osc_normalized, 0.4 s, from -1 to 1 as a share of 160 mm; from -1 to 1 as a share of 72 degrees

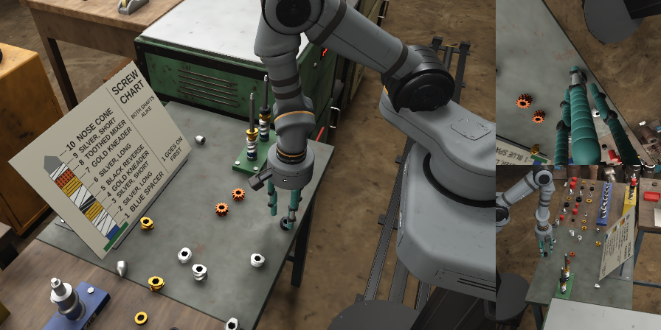R 383 -26 42, -1 0 -100, -100 -2 1, 48. Base. Camera 265 612 841, 23 -67 -70, -95 -32 -1

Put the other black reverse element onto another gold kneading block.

[-0.001, 0.012, -0.142, 0.000, 0.000, 0.000, 0.26, 0.000, 0.000, 0.000]
